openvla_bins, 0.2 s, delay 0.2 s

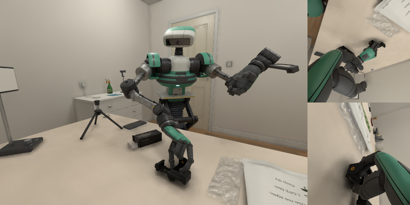R 81 217 458, -22 91 -35, 77 -6 -63, 23, tips 15 28 124, 24 67 125, 6 65 125, -10 43 56, -22 42 50. L 303 -69 504, -83 12 -54, 19 -85 -48, 27, tips 15 -26 124, 24 -68 125, 6 -68 125, -10 -40 66, -21 -40 59. Camera 1077, -3 -98 -20

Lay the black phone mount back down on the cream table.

128 129 128 128 128 128 63 127 116 131 129 136 130 128 133 130 128 128 128 128 128 128 128 128 128 128 128 128 71 128 128 128 128 128 128 128 128 128 128 128 128 128 128 128
